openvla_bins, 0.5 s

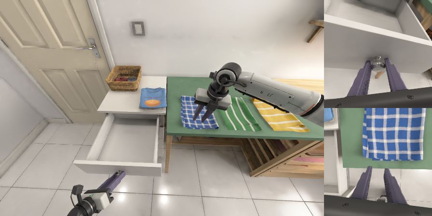R 181 51 579, -12 61 78, 97 23 -4, 30. L -215 338 596, 32 -13 94, 89 -30 -34, 34. Base. Head 0 45. Camera 1339, 0 -71 -71

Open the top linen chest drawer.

128 128 128 128 128 128 60 128 131 125 128 128 128 53 128 128 128 128 128
